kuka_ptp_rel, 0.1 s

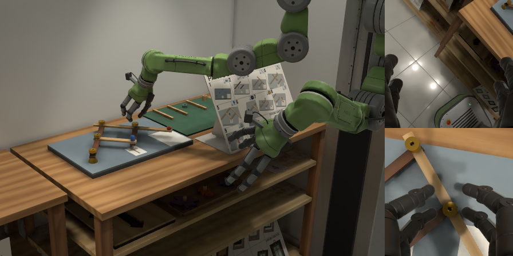R joints 39 -4 61 34 9 -80 141, 480 -587 102, 18 -42 -89, -91 -42 2, 34, tips 18 -25 146, 18 25 146, -18 25 146, -18 -25 146. L joints 22 -26 71 70 84 -122 97, 523 193 253, 41 -55 -73, -52 -80 31, 126, tips 18 74 147, 18 -74 147, -18 -74 147, -18 74 147. Torso joints 748. Base. Camera 1173 1157 809, -44 -81 -38, -88 47 2

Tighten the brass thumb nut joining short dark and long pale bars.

R: PTP_REL {A1 0.99, A2 2.81, A3 -0.56, A4 -2.39, A5 3.68, A6 -3.31, A7 -7.05}
R: GRIP(34.2)
